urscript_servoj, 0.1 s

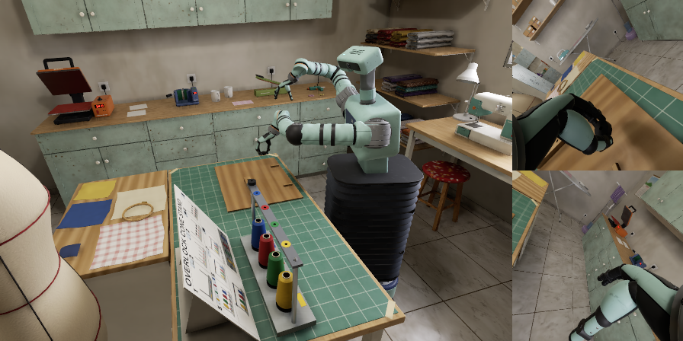R joints 138 116 -105 128 -130 103 -150, 400 -400 1141, 0 0 -100, 91 -42 0, 81, tips 13 -10 103, 18 89 104, 3 90 105. L joints 97 13 -78 80 92 -116 144, 518 -90 942, 0 0 -100, -95 -32 0, 21, tips 13 -21 104, 20 -55 106, 5 -55 105. Torso joints 229. Base. Camera 488 1316 1607, 5 -88 -48, -100 -3 -4
servoj([2.4105, 2.0222, -1.8341, 2.2412, -2.2671, 1.8040, -2.6231]) # right
rq_move(0) # right
set_thumb([0.013, -0.010, 0.103]) # right
set_index([0.018, 0.089, 0.104]) # right
set_middle([0.003, 0.090, 0.105]) # right
servoj([1.7003, 0.2332, -1.3621, 1.3970, 1.6019, -2.0305, 2.5115]) # left
rq_move(188) # left
set_thumb([0.013, -0.021, 0.104]) # left
set_index([0.020, -0.055, 0.106]) # left
set_middle([0.005, -0.055, 0.105]) # left
set_torso([0.229])
set_base([0.000, 0.000, 0.0000])

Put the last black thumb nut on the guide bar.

servoj([2.4153, 2.0110, -1.8276, 2.2510, -2.2712, 1.8196, -2.6128]) # right
servoj([1.6967, 0.2506, -1.3619, 1.4210, 1.6027, -2.0312, 2.5195]) # left
rq_move(236) # left
set_thumb([0.014, -0.029, 0.103]) # left
set_index([0.019, -0.051, 0.105]) # left
set_middle([0.005, -0.052, 0.104]) # left
set_base([-0.002, 0.012, 0.0070])
